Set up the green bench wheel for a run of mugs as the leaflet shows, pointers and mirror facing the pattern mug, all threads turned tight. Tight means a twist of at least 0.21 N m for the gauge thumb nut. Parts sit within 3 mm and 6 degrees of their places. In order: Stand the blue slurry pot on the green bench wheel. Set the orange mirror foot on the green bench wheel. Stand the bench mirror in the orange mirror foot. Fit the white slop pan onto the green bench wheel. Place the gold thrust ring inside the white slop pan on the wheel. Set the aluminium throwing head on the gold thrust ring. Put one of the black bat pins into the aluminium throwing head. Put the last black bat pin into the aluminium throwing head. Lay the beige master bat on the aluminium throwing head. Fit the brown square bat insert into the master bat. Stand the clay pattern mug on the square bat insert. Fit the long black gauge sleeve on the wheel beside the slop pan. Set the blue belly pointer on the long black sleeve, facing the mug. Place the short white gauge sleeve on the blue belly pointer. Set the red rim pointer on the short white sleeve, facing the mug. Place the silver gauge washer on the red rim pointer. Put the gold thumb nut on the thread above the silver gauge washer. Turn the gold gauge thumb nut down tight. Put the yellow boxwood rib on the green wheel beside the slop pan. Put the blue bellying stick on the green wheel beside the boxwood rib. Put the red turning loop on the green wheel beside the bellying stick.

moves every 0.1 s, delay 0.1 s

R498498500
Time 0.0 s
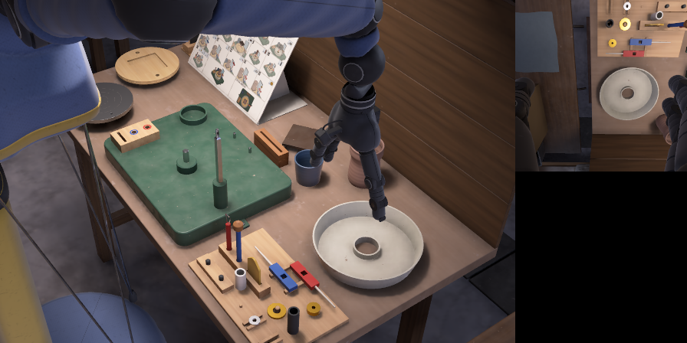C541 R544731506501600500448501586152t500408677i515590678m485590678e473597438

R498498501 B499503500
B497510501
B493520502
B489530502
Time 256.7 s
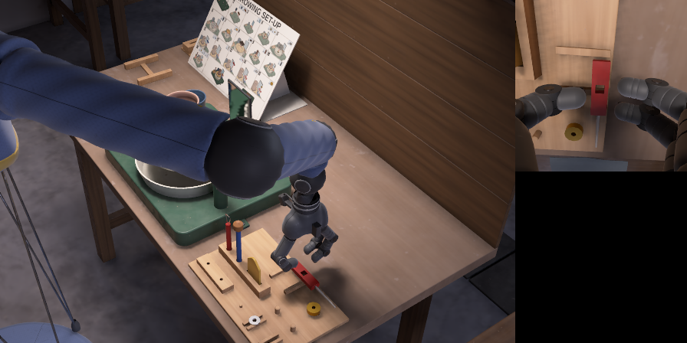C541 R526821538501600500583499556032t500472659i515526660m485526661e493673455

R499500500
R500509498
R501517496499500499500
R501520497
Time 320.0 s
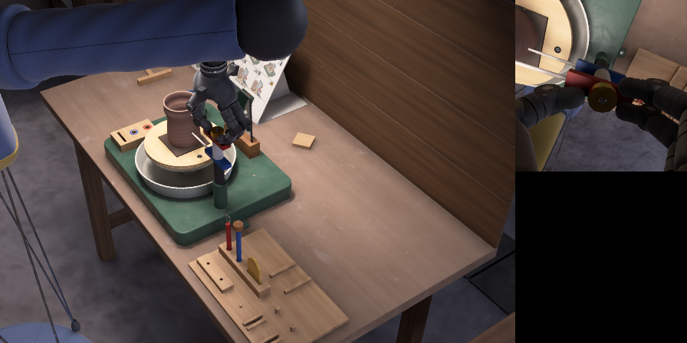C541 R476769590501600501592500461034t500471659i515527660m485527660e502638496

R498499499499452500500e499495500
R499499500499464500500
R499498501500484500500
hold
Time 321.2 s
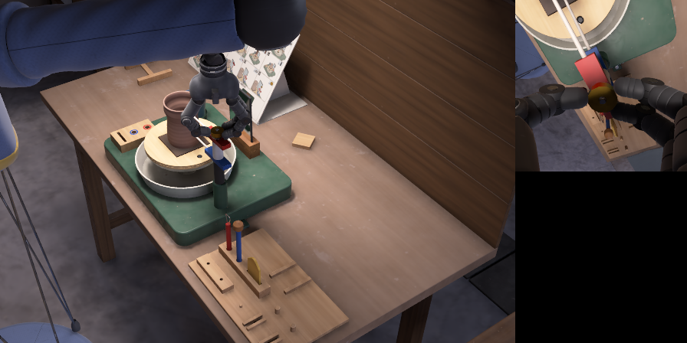C541 R476769590501600501599499511023t500475659i515521660m485521660e502636497

Rt500502499i500499499m500498499
Rt500508497i500495498m500495497
Rt500513494i500492495m500491495
Rt500512494i500490495m500490495
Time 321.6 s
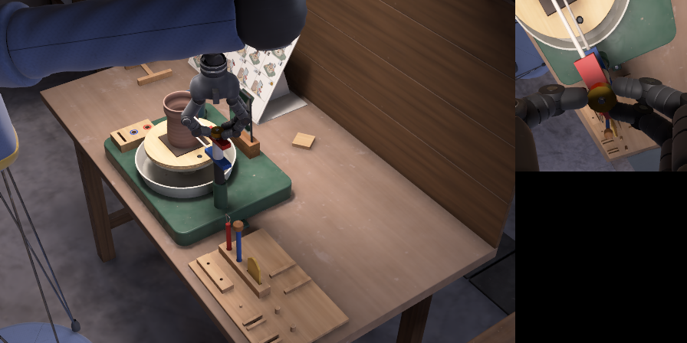C541 R476769590501600501599499511020t500477658i515520660m485519660e502636497

R498498500500513500500t500513494i500489495m500489495
R499498501500532500500m500489495
R499498501500545500500i500490496e501506495
R499498501500548500500
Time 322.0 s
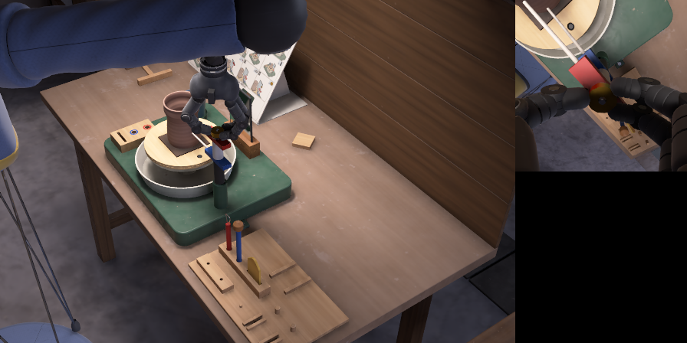C541 R476769590500600501593500462019t500477658i515518659m485518660e502638497

R498498501500548500500
R499498501500549500500e501507495
R499498501500549500500
R498498500500548499500e501506495
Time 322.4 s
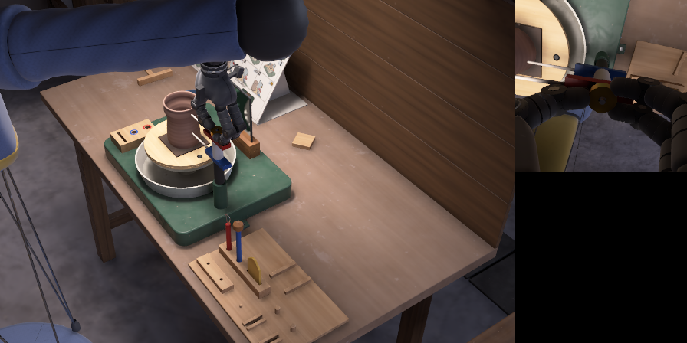C541 R476769590500600501552500415019t500478658i515518659m485519660e503640496

R499498500500548500500
R499498500500549500500e500506497
R498498500500549500500
R498498501500549500500
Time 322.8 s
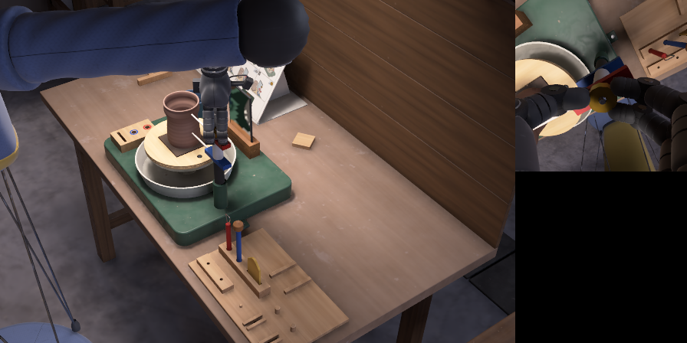C541 R476769590500600501482501402019t500478658i515519659m485518660e503643495

R498498500500549500500e500505496
R498498500500548500500
R498498500500548500500
R498498500500549500500e500507497
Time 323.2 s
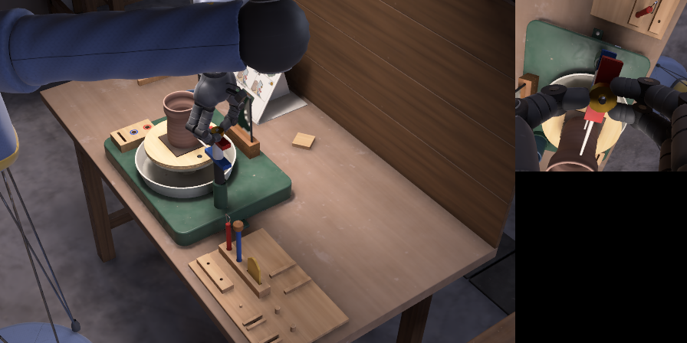C541 R476769590500600501421501439019t500477658i515518659m485518660e503645494

R498498500500549500500
R498498501500548500500
R498498501500548500500e500505498
R498498500500549500500
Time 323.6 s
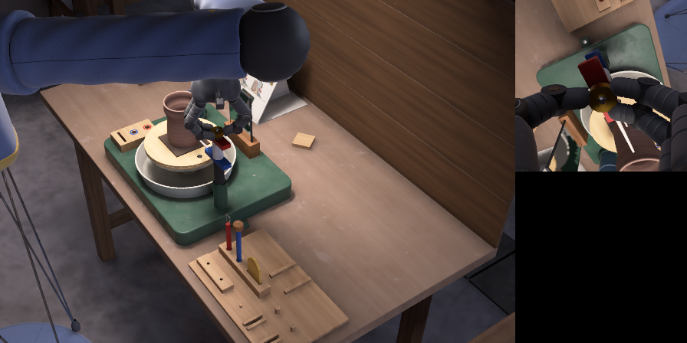C541 R476769590500600501401500516019t500477658i515518659m485519660e504647493

R498498501500549500500
R498498501500549500500e500506497
R498498501500549500500
R498498501500549500500
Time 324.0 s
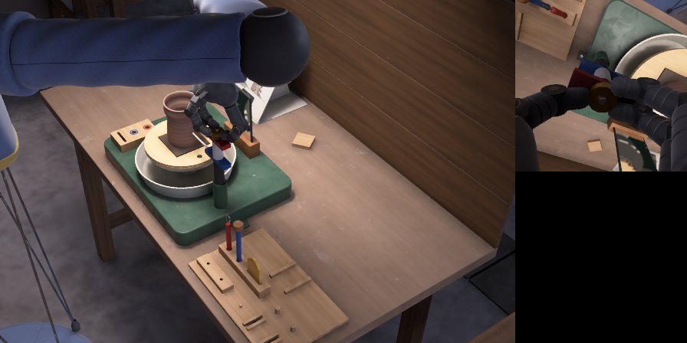C541 R476769590501600501430500572019t500477658i515518659m485519660e504649492

R498498501500549500500e500505497
R498498501500549500500
R498498501500550500500
R498498501500550500500e500505496
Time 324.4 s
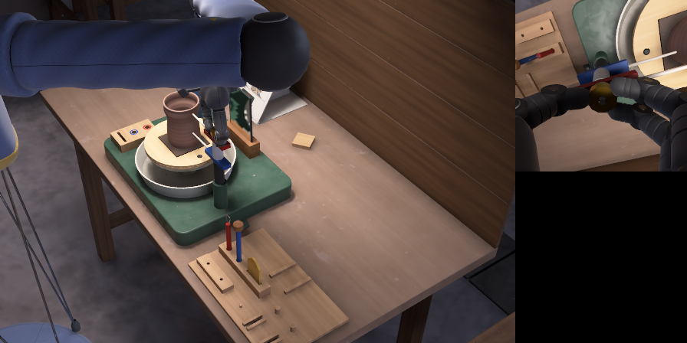C541 R476769590501600501496499600019t500477658i515518659m485519660e504652492

R498498501500548500500
R499498501500533500500
R501498500500515500500i500495497m500485493
hold
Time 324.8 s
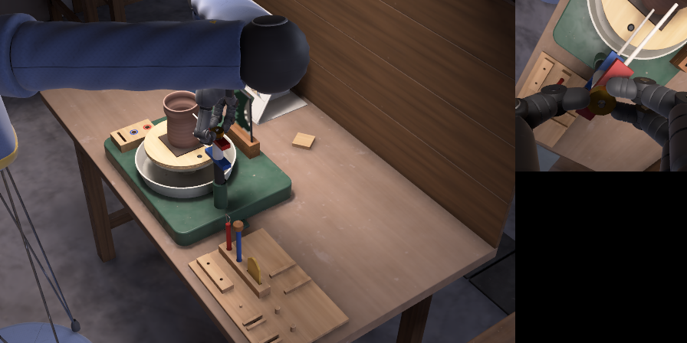C541 R475769590501600501542499591018t500477658i515515659m485521661e504653492

hold
R501498499500513500500e498484500
R501498500500523500500
R500498500500517500500e499494498
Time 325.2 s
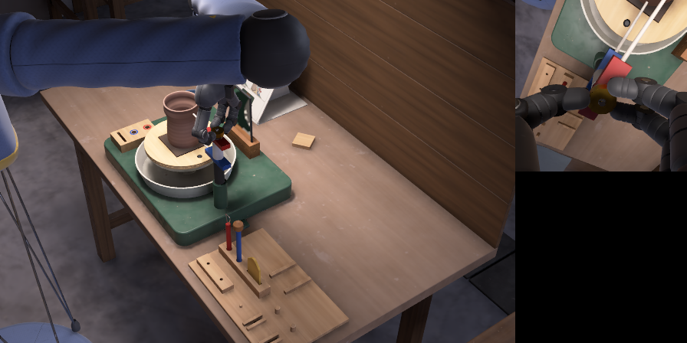C541 R476769590501600500557499582018t500478658i515516658m485520660e504649493

R500498500500507501500
hold
hold
Rt500510495i500496499m500490496
Rt500503499i500499500m500496499
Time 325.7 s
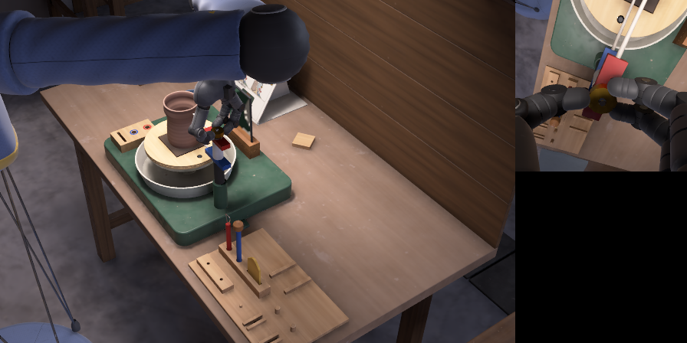C541 R476769590501600500561499579019t500477659i515516659m485520661e504648493

Rt500499500i500501500m500501500
Rt500498500i500502500m500502500
Rt500497499i500503499m500503499
Rt500496500i500504500m500504500
Rt500494500i500510501m500506500
Rt500496500i500511501
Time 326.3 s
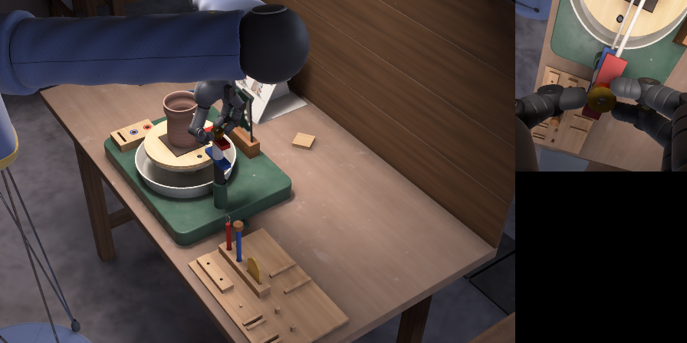C541 R476769590500600500562499578026t500473658i515520659m485524660e504648493

Rt500499500i500510501
Ri500503501
R498496500i500499500
R499484499500498499500e497479495
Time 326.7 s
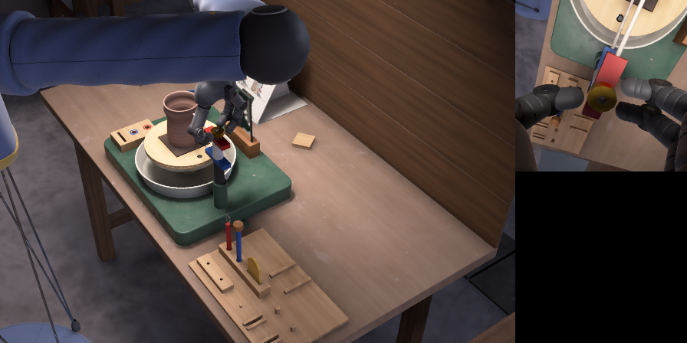C541 R476768590500600500562499579035t500471658i515529660m485528660e504648493

R500473496500496499500t500505500i500496500m500495500e494469492
R502475489500490500500i500495500e492477484
R505486482500484501500i500495500
R508493478500482500500t500500499i500499499m500499499
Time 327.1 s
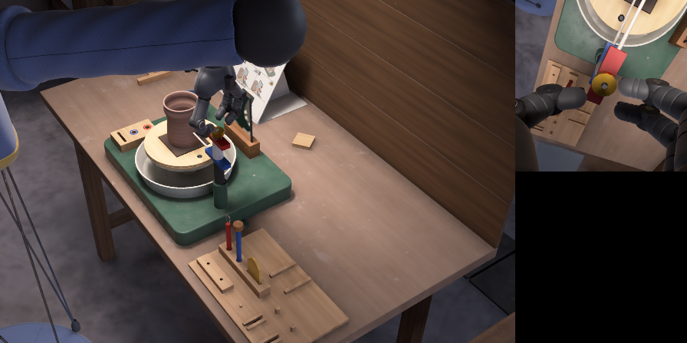C541 R477760586501600501553499585027t500475658i515525660m485524660e501638487

R508497477500481500500t500503498i500497499m500497498
R507499478499481500500t500498500i500499500m500499499
R507499478499481500500t500501499i500497499m500497499e493501475
R507498478499481499500t500498501i500501501m500501501
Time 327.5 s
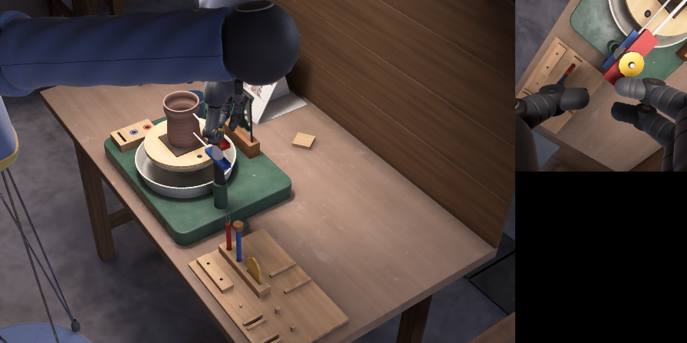C541 R482759575500600501523499597024t500475658i515522659m485522659e498639475

R507498477500482499500t500502500i500499500m500499500
R507499477500482500500t500501501i500501501m500501501
R507499477499481500500t500501501
R507498477499481500500
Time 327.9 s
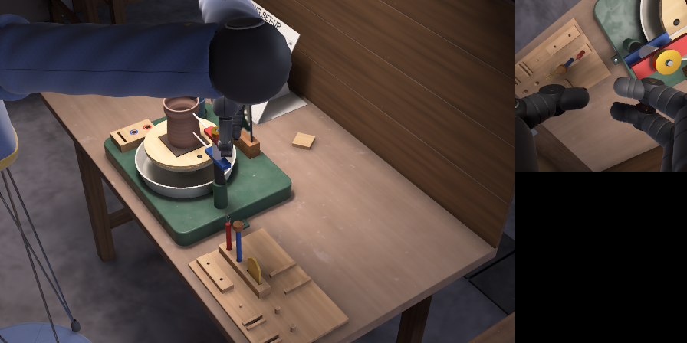C541 R485759566500600501498499600023t500476658i515522660m485522660e494641464

R507498478500482500500e489503474
R507499478500482499500
R507498478499481499500
R507499477499481500500
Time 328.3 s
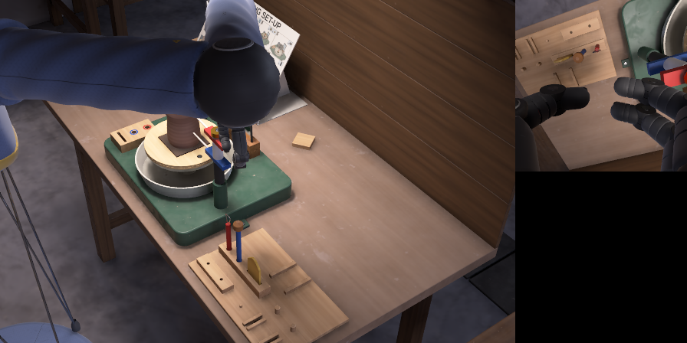C541 R489759556501600501470499596024t500476659i515523660m485522660e490642453

R508498477500482500500
R508499477500482499500
R507499478499481499500e488505478
R506500480499481500500e489505481
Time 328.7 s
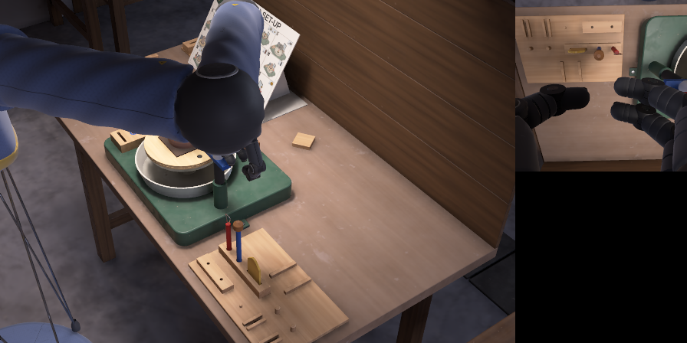C541 R493760546501600501445499583024t500476659i515523660m485522660e485645442

R506502481499481500500e489506480
R505506483500482499500
R503510487500482499500
R502514491499481500500
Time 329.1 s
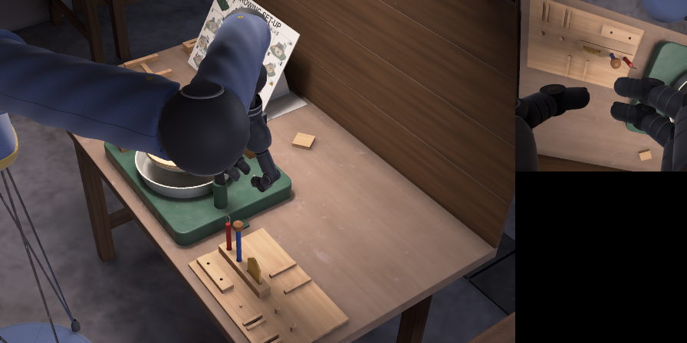C541 R496762538501600501424500565024t500476659i515523660m485522660e481648435

R501518494499481500500
R500521497500482499500
R499522498500482499500
R499522498500481499500e501506500
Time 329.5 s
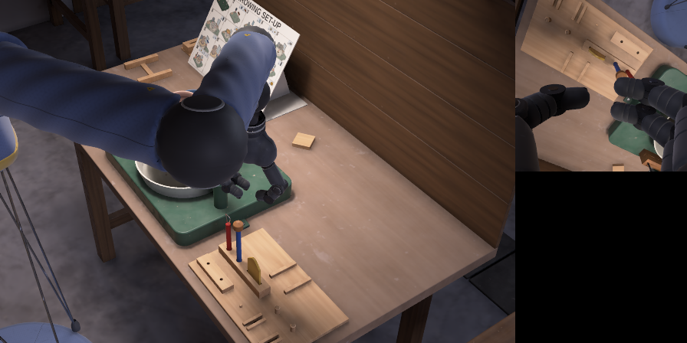C541 R497772535500600500407500537024t500476659i515523660m485522660e482651436

R500522498500481500500
R500523498500481500500
R499523498501482499500e500514498
R499523498501482499500e499519496
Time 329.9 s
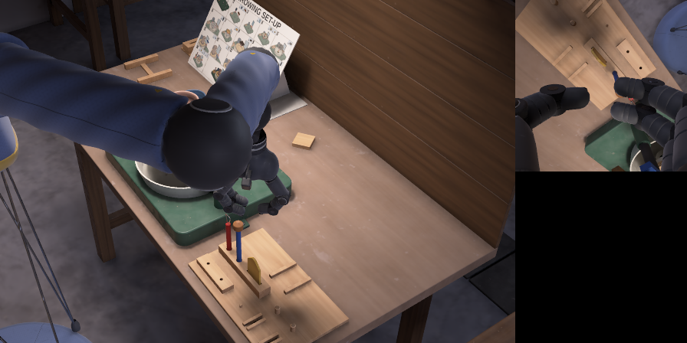C541 R497781535500600500401500512024t500476659i515523660m485522660e483654437

R499523497501481500500e499518497
R499523497500481500500e500517498
R499522498500482499500e499519496
R499522499501482499500
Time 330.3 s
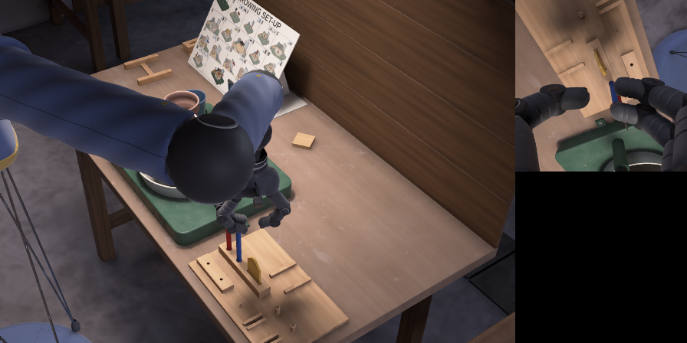C541 R498793533500600500402500481024t500476659i515523660m485522660e484662438

R499523498501481500500
R500523498500481499500
R499522498500482499500
R499518499501485500500
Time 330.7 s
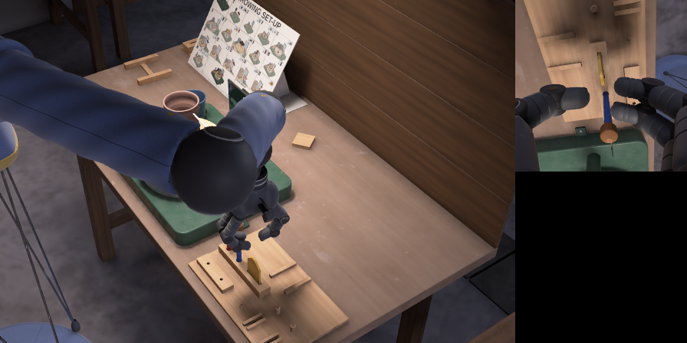C541 R498804532500600500411500454024t500476659i515523660m485522660e485666439

R499514499501488500500
R499507499500493499500e497512495
R499501500
hold
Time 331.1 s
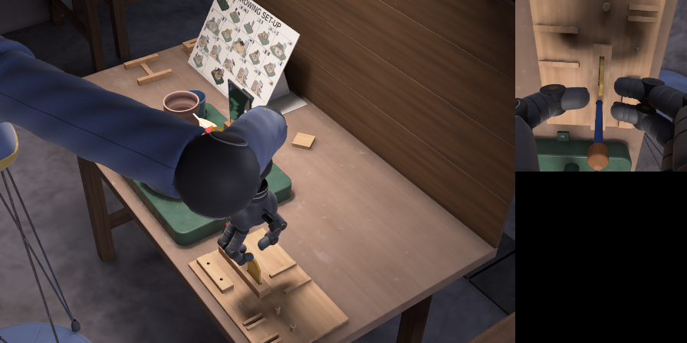C541 R498808532501600500417501444024t500476659i515523660m485522660e485670439

hold
R499510500500499500500
R499521500500498500500
R499524500
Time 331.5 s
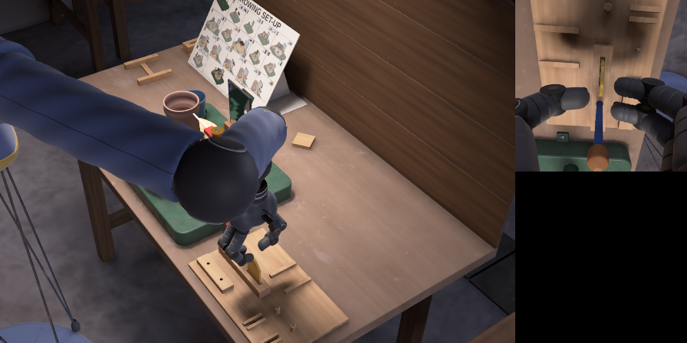C541 R498813532500600500418500443024t500476659i515523660m485522660e486672441

R499521501
R499519501
R498516500
R498509500
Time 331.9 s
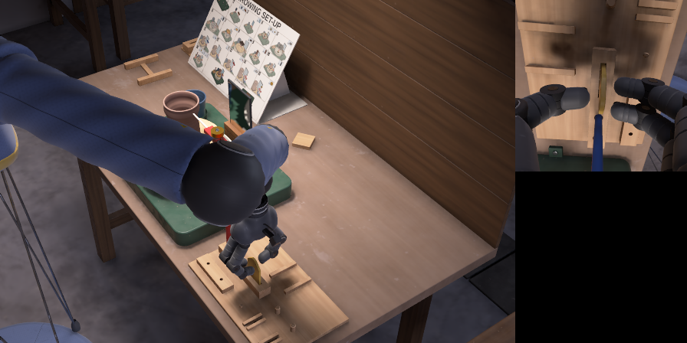C541 R498822532500600500418500443024t500476659i515523660m485522660e487676443

hold
hold
Rt500504500i500496500m500496500
Rt500505500i500495500m500495500
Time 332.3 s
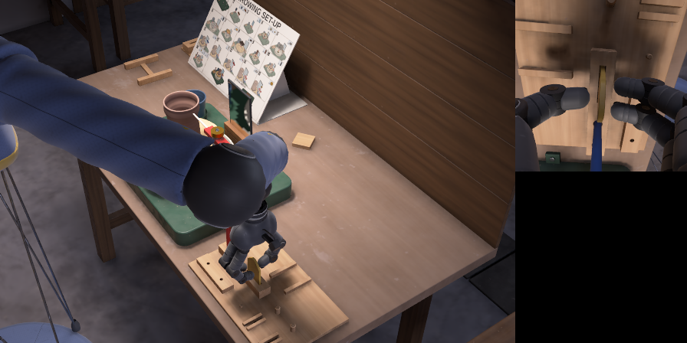C541 R498823532501600500418501443023t500477659i515522660m485522660e487676443

hold
Rt500504500i500495500m500495500
Rt500503500i500495500m500495500
Rt500503500i500495500m500495500
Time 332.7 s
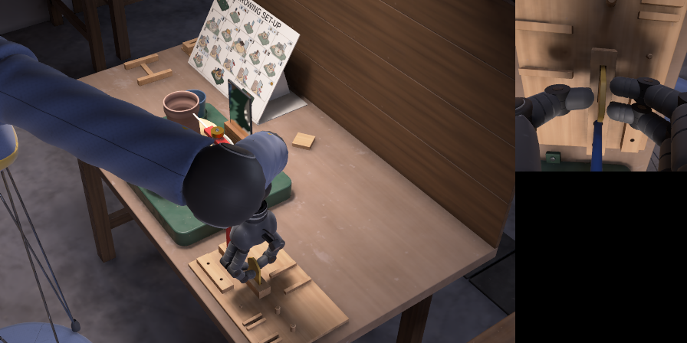C541 R498823532501600500418501443011t500482659i515516660m485515660e487676443

Rt500503500i500495500m500495500
Rt500504500i500495500m500495500
Rt500504500i500495500m500495500
Rt500499500i500495500m500495500
